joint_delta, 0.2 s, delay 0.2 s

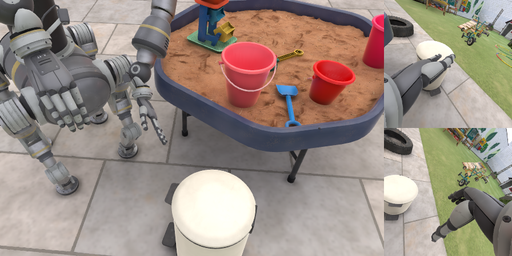R joints 112 46 -98 136 -151 86 -85, 589 -98 759, 0 0 -100, 100 0 0, 81, tips 13 -10 103, 18 89 104, 3 90 105, -11 90 102, -24 88 86. L joints 40 40 -71 90 108 29 5, 481 71 474, 22 -81 -55, -91 -37 18, 40, tips 58 -74 73, 29 -123 78, 5 -130 85, -19 -124 78, -41 -103 70. Torso joints 91. Camera 1057 -189 1143, -53 44 -73, 64 77 0

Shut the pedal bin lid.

done
